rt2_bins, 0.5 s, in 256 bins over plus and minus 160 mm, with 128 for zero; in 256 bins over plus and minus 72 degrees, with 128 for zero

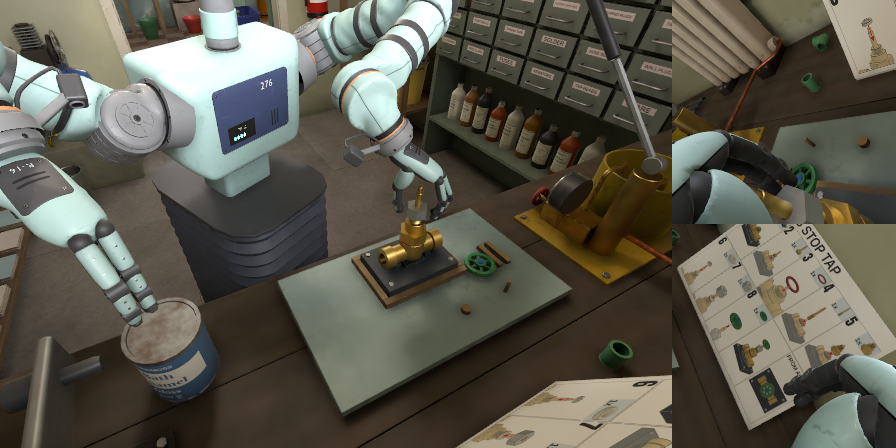R 393 -407 294, 0 0 -100, 100 0 0, 81, tips 13 -10 103, 18 89 104, 3 90 105. L 486 -5 164, 0 0 -100, -90 -44 0, 42, tips 13 -12 105, 20 -67 105, 5 -67 105. Base. Camera 679 -439 533, -49 58 -66, 77 63 -2

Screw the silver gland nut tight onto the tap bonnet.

0 128 128 128 128 128 128 0 128 128 128 128 128 128 128 128 128 127 128 128 128 128 166 176 128 123 128 128 134 128 128 134 128 128 128 128
